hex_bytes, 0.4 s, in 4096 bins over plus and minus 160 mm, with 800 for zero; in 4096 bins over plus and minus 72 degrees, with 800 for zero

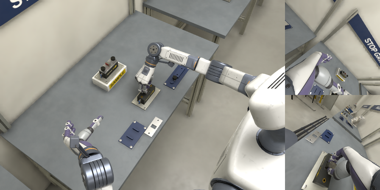R 16 1102 820, 0 100 -3, -57 -2 -82, 13, tips 16 32 124, 24 60 126, 6 60 125, -10 43 56, -22 41 51. L -191 732 413, 15 25 96, 92 -39 -4, 96, tips 15 12 123, 21 -106 124, 4 -106 125, -13 -107 122, -28 -104 102. Camera 1175, 0 82 58, 100 0 0

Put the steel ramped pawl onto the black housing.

7FC7FC832800800800E267E170A84E81989983380387082A800800800800800800800800800800800800000800800800800800800800800800800800800800800800
